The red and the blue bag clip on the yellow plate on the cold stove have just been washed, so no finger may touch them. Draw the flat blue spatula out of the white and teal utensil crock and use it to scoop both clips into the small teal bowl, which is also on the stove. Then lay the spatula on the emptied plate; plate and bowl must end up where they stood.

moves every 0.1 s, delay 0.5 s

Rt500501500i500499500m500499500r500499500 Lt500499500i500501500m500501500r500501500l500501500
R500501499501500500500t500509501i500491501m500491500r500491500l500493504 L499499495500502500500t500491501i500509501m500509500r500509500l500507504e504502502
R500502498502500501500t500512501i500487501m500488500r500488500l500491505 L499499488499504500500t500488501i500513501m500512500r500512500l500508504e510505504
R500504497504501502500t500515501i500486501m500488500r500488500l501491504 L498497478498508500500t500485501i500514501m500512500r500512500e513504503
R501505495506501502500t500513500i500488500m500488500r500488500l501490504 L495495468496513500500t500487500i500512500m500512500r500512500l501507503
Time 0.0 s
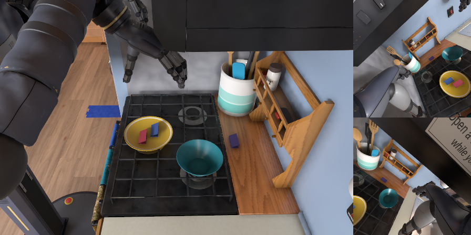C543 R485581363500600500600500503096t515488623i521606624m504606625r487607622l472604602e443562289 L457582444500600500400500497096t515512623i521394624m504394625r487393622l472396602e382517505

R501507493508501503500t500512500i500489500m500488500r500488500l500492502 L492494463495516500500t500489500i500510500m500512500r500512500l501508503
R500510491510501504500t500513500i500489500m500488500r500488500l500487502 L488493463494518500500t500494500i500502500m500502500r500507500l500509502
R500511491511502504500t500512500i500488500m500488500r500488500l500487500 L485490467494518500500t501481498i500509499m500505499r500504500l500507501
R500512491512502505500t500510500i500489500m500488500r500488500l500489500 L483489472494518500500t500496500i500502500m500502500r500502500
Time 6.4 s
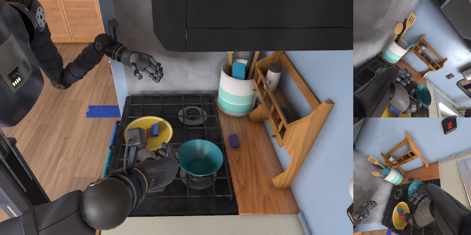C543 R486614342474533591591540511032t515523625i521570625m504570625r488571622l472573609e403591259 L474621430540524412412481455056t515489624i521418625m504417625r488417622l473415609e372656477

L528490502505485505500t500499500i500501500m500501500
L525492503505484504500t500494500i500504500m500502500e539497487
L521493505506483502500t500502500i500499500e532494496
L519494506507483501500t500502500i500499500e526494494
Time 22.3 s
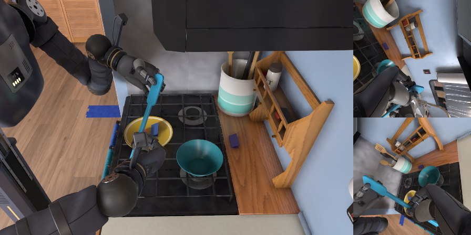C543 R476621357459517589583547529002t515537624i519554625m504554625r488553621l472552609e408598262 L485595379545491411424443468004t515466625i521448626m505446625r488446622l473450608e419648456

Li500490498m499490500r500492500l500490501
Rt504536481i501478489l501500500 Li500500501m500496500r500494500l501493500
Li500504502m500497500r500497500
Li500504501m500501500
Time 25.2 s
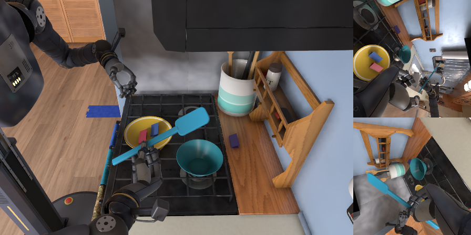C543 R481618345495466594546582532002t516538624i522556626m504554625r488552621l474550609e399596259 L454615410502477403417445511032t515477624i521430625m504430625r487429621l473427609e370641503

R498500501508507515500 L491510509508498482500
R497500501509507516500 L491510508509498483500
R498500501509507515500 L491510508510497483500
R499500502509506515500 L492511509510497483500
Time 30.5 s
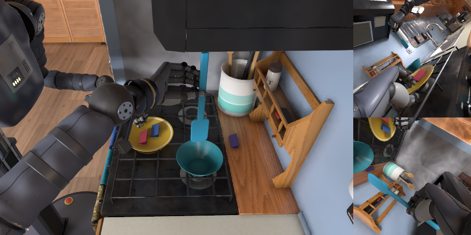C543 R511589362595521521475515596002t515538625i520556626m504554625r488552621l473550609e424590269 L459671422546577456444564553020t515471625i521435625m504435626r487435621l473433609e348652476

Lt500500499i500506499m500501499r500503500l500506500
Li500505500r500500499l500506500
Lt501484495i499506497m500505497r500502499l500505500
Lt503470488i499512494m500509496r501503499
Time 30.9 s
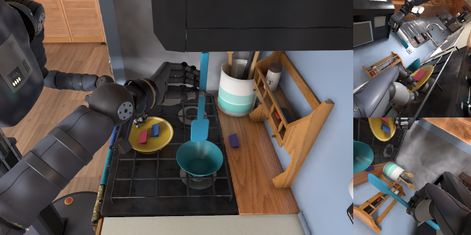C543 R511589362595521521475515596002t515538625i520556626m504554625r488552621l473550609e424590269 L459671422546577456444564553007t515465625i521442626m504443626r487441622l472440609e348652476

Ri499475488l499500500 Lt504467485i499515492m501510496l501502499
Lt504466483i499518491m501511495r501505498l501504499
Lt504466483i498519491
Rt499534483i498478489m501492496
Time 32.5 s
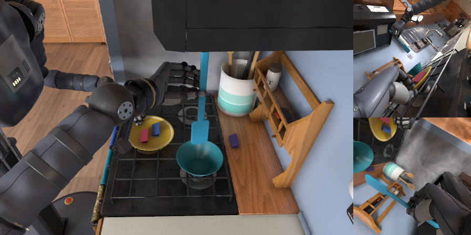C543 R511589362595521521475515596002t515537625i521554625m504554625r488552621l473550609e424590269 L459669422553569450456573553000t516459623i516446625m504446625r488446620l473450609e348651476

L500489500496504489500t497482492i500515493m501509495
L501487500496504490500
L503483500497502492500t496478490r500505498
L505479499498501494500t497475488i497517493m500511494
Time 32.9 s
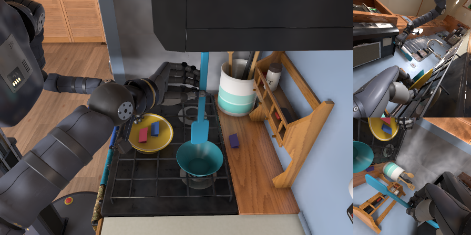C543 R511589362595521521475515596002t515537625i521554625m504554625r488552621l473550609e424590269 L459666422560555442473582551000t517458623i520445626m504446626r488446621l472450609e348653471

L506477498498500495500t498472486i497519491m500512493r500506498
L509476497499499496500i497520491
L514477496500498497500t497473486i498521490
L518479494500497497500i499523489
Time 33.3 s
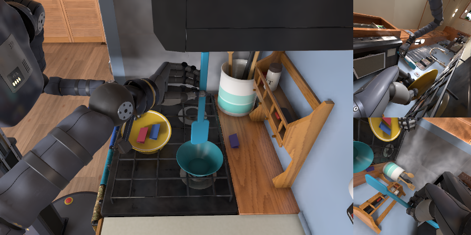C543 R511589362595521521475515596002t515537625i521554625m504554625r488552621l473550609e424590269 L460660422565543437488587547000t518459623i523445625m505446625r488444621l473449609e351655467

L521482492501496497500
L524485491502496498500
L526488491502496499500t496474487r501504498
L527491490502496498500
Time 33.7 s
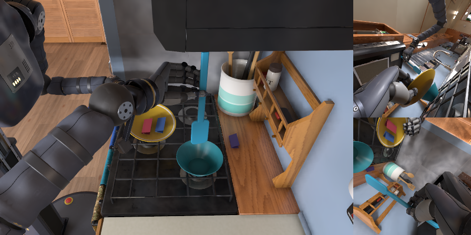C543 R511589362595521521475515596002t515537625i521554625m504554625r488552621l473550609e424590269 L464650421568538437493588546000t518458623i520444626m504447625r487447621l473449609e354656467

L529495490502495498500e525503501
L529498491502495498500e526500508
L526501492502496498500e523500505
L522501493501496499500
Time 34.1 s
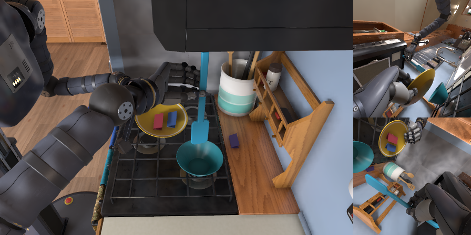C543 R511589362595521521475515596002t515537625i521554625m504554625r488552621l473550609e424590269 L475643417572538442493587548000t518458623i521444626m504447625r487447621l473449609e364658466

Ri499478488l502499499 L516500495501497499500t495474487m501512493
L510500496
L504500498
L501500500
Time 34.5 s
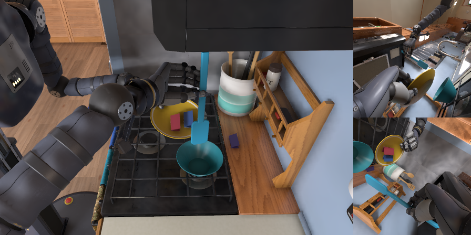C543 R511589362595521521475515596002t515537625i521554625m504554625r488552621l473550609e424590269 L487642413577538448492586550000t517458623i521444626m504447625r488447621l473449609e375659468

Lt494475487
hold
R500500501l499500500
R500501505500501500500 L501500500501500499500
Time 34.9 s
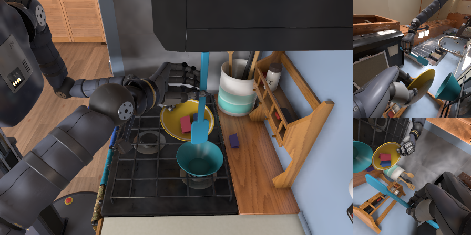C543 R511589361595521521475515596002t515537625i520555625m504554625r488552621l474550608e424590269 L492642412578538450491586551000t517458623i521444626m505447625r488447621l473449609e379659466

R500503511500502500500 L502501500
R500505522501504500500 L505502500502500498500
R500507530502505500500t500534483l501498500 L507504500502501497500e508499504
R501508536503506499500 L509505500503501497500e511498507
R501509538503507499500 L510506500504501497500e511498505
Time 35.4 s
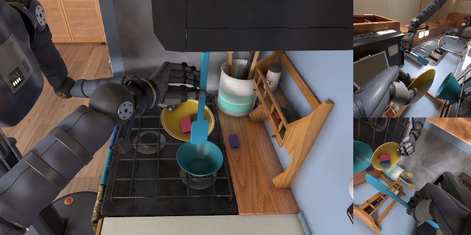C543 R511589362595521521476515596002t515537625i520555625m504554625r488552621l473550609e424590269 L492642412578538451491586551000t517458623i521444626m505447625r488447621l473449609e379659466

R500508539502507499500l500500499 L510505499504501497500e511498500
R500508537502507499500 L510505499503501497500e511499498
R500509535502506500500 L509504499503501496500e510499497
R500510532502505500500 L507505500503501497500e508500497
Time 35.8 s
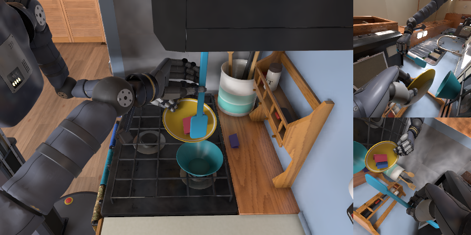C543 R511592372597521516481513597002t515537625i520555625m504554625r488552621l473550609e432597277 L495644412579537451494584554000t517458623i521444626m505447625r488447621l473449609e383659467

R499512526 L505503500502501498500e506500497
R499513520501501499500 L503502500
R499513516 L502500499501500499500
R498512514
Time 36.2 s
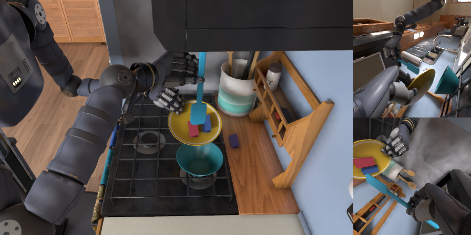C543 R512596388598520506492510599002t515537625i520555625m504554625r488552621l473550608e442608293 L500646411580536452498581559000t517458623i521444626m505447625r488447621l473449609e387658467

R499509510
R499505506
R499503503 Lt493475488m500513492
hold
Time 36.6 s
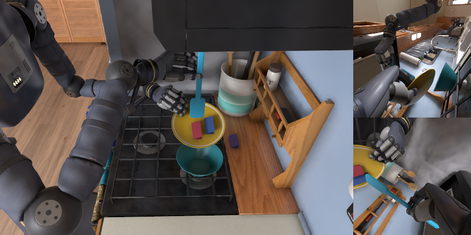C543 R512601398598519503495508600002t515537625i520555625m504554625r488552621l473550608e444614303 L502648411580535452501579561000t517458623i521444626m505447625r488447621l473449609e389658466

hold
hold
R499502500 Lt494473486i498520490r501505498
R498506499500500499500
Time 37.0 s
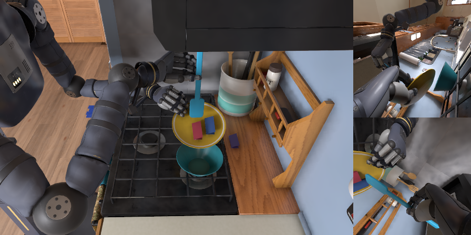C543 R512604402598519503495508600002t515537625i520555625m504554625r488552621l473550608e444617306 L502647411581535453501579561000t517458623i521444626m505447625r488447621l473449609e389658466

R496510498500501498500
R496511496 Li497518491m496513492
R498509492501500499500
R500507487t501533484 Li498519490r501506497
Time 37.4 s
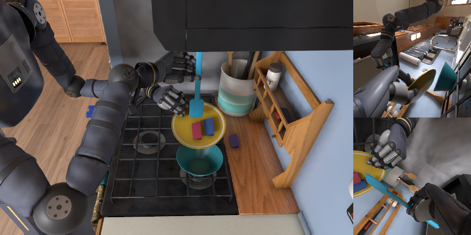C543 R512605402598519503495508600002t515537625i520555625m504554625r488552621l473550608e444617305 L502647411581535453501579561000t517459623i521445625m509447625r488447621l473449609e389658466

R501506484500500499500 Li499521489
R501504484
R501504485
R501505485t499533484i499476488l500501501 Li498519490m497514491
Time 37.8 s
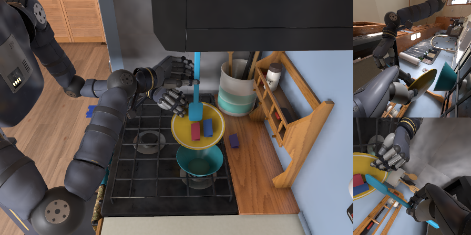C543 R510609401598518502496508600002t515537625i520555625m504554625r488552621l473550608e441620304 L502647411581535453501579561000t517459623i521445625m509447625r488447621l473449609e389658466

R501504485t497533483i499475487m501493496r500498499 Li498518491
R501503484 Lm498513492
R501501485 Lt496473487i500522489m502511494
R501500485t495533483m500495497l500499500 Lt497474487i503525487
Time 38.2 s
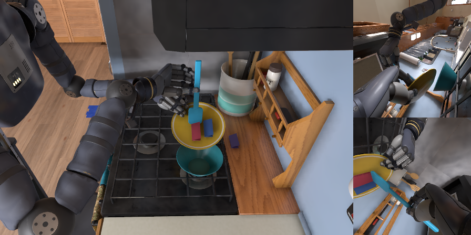C543 R511611394599516503496507600002t516538625i520556625m504553625r488550620l473550608e437620298 L502648411580536452501579561000t517460623i522446625m509448624r488447621l473449609e389658466

R500499485 Li502524487m500512492
R500499485 Li500522489m499513492
R501498485 Li499520490m500512492
R501497485t493532483i498474487m500497498r500499500 Li499519491m503510495
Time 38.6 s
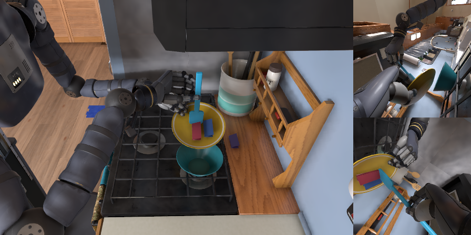C543 R511612388599517503496506600001t518538625i521557626m505552624r488548620l473551609e434619292 L502648411580536452501579561000t515459623i516445625m504447624r488448621l473449609e389658466

R500496488
R500496492
R500498496 Li500521489m502511493r500507496
Rt491532483i498474488m500499500r500499500
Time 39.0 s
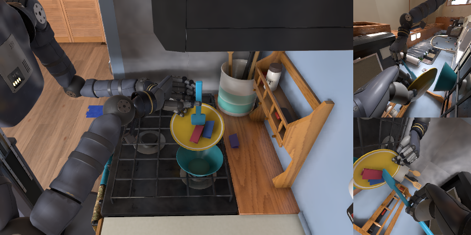C543 R512612382599516503496506600001t519538625i521558626m505551624r488548620l473550609e431617286 L502647411580536452502579561000t515460623i521446625m501448624r488447621l473449609e389658466

hold
Lt497473487i499519491m502512493r501508496
Ri499471485
R500499501
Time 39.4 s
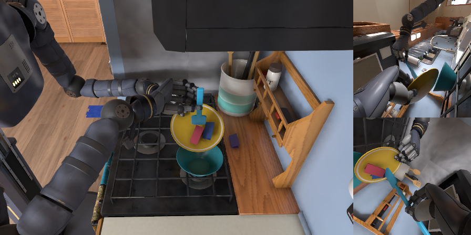C543 R512611377599516503496506600001t520539624i522558626m505551623r488547620l473550609e430615283 L502648411580536452501579562000t515460623i519446625m503447625r488446622l473449609e389658466

R500499503 Li500521489m501512492
R500498506t491532483i499473487r500499500
R500498508
R500497510i498471486 Li498517492m499513492
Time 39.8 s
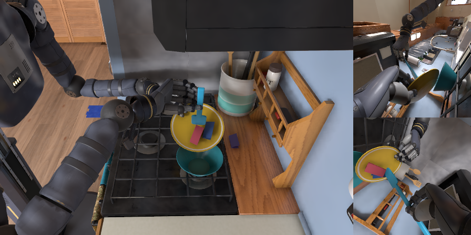C543 R512611377599516503496506600001t519540624i520559626m505551624r488546620l473550609e430614283 L502647411580536452501579562000t515460623i519446625m504447625r487446621l473449609e389658466

R500497511 Lt496472486i497515493
R501496513r500501501 Li498518492m500512493r502508496
R502496515i498472487 Li501522489m504509495
R502497512 Li498519491r501506497
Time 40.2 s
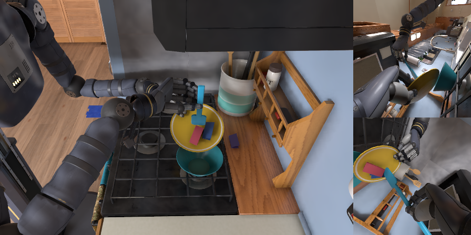C543 R512610379599516503496506600001t519540624i520559626m505552624r488546620l473550609e431615285 L502648411580536452501579562000t516460623i523446625m507447624r487446621l473449609e389658466

R501498509 Lt496471486i497516492m503510494
R500499505 Li498517491m500512493
Rt493531484m500495498r501497498 Li496515493r501507496
Li498517492m501511493
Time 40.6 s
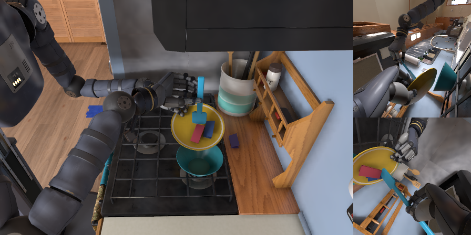C543 R513608385599516503496507600001t518540624i521558626m505553625r488547621l473550609e435616290 L502647411580536452501579562000t516461623i523447625m502448624r488447621l473449609e389658466

Lt497473487i500522489m504509495
R499500499i498472486r501496498
R499498497500500500500 L500499500501499499500m502511494r501504498
R499497494502499499500 L500498500502499498500t496472486i498518491m500512493
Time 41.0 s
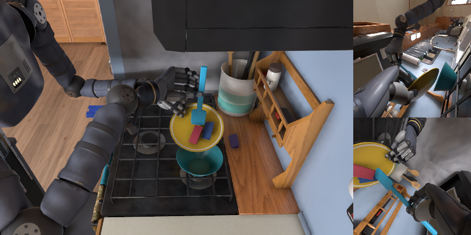C543 R513608388599516503496507600001t517540624i521558626m505554625r487548621l473550609e437616292 L502647411580536452501579561000t515460623i520446625m502448624r487447621l473449609e389658466

R498497490504498497500 L500497499504498497500i497516492
R498497487506497496500i498473487m500496499r501495497 L500496499506497496500i499519490m502511493
R497498485508496495500 L500495498508497495500i502523488
R497500484509496495500 L501494497509496494500i501522489
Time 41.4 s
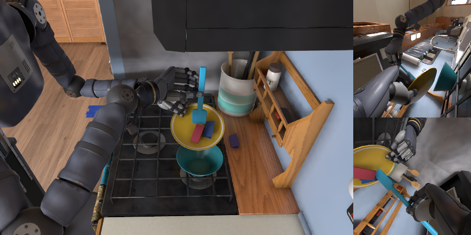C543 R513608387599516503496507600001t517539624i521558626m505553625r488548621l473550609e436616292 L502648411581536453501579562000t516460624i522446625m505448624r488447620l473449609e389658466

R498501483509496494500 L501494497510496494500i500520490m500512493
R499502482510496494500 L501494498510496494500
R499503482510496494500 L501495497509496494500
R500504482509496494500 L501496497509496494500i499519490m497513492
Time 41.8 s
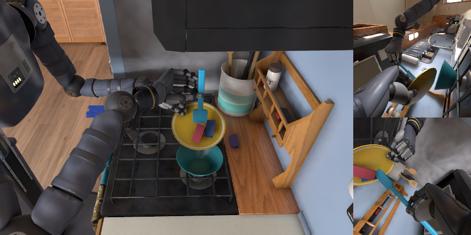C543 R513606383599512507493499600001t517539624i521558626m504553625r488547621l473550609e430618286 L502646411584535458503574567000t515460623i519446625m504448624r488447620l473449609e389658468

R500505483508497495500 L501497497508496495500
R500504485507498495500 L501497498507497495500
R500503488505498496500 L500497499505498496500t497471486i498517492m497514491r500506497
R500501491503499498500 L500498500503499498500
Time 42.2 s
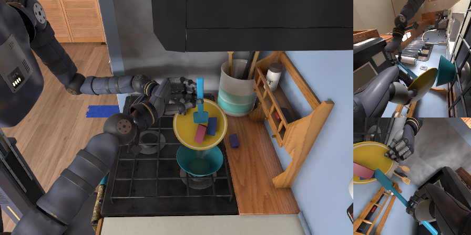C543 R512607376599502514486485598001t517539624i521557626m504553625r488548621l473550609e420623282 L503644410589533468504562578000t515460623i521446625m508448624r488447620l473449609e390657470

R500499493 Lt498471486i497514493m498513492
R500498494 L500499500500500499500t499468485i495508496m501508495
R500498493 Lt501467484
R499497493 Li497515493m501509495
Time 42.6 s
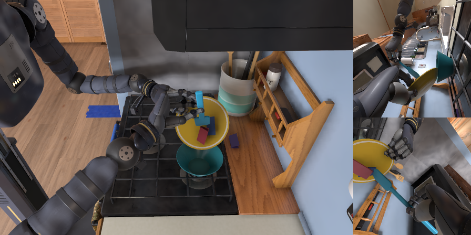C543 R512608369598493519480475595002t516539624i521557626m504553625r488549621l473550609e413628281 L504643409593530477505552585000t515461624i522447625m508448624r488446621l473449609e390657471

R499497492 L499499499500500500500t500471486i497518492
R499497492i498475487r501493496 Li498520490
R499497491 Lt500473487i500523489m500512494
R500498490 Li498519490m500512493r501506497
